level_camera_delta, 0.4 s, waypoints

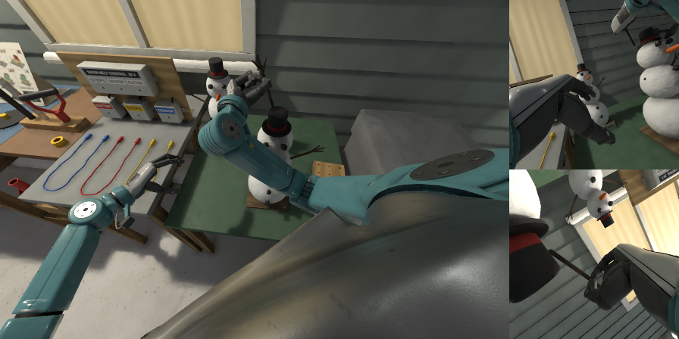R 26 208 444, 76 -22 61, -60 13 79, 0, tips 17 35 106, 19 54 108, 7 45 63. L -252 463 310, 64 65 41, -13 62 -77, 85, tips 15 3 125, 21 -97 125, 4 -96 125. Base. Head -33 54. Camera 702, 0 81 59, 100 0 0

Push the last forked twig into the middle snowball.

R396600483491508459501t501504498i501496498m500500500 L500500500500500500501t499500500i500499500m500500500 E501500
